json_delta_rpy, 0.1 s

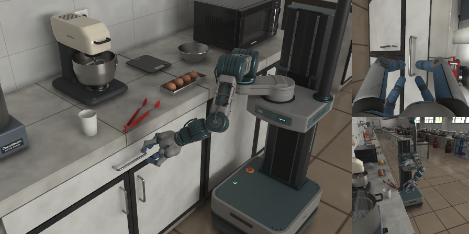R 661 -222 113, 27 -74 -62, -66 -61 44, 41, tips 0 -30 157, 31 0 157, 0 30 157, -31 0 157. Camera 1491 689 1024, -63 -58 -52, -68 74 0

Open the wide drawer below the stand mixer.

{"arm": {"position": {"x": 1.7, "y": -8.1, "z": -5.6}, "rotation": {"roll": -0.4, "pitch": 0.1, "yaw": -1.3}}}
